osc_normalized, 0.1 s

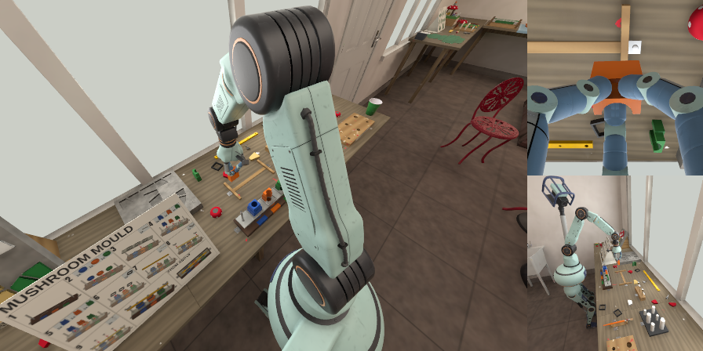R 449 -102 171, 2 0 -100, 52 85 1, 6, tips 0 -12 146, 11 5 146, -8 5 147. Base. Camera 24 155 725, 44 -45 -78, -72 -70 0

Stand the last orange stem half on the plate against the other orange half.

[-0.130, -0.046, 0.017, -0.004, -0.002, -0.015, 1.00, 0.000, 0.000, 0.000, 0.000, 0.000, 0.000, 0.000, 0.000, 0.000, 0.000, 0.000, 0.000]
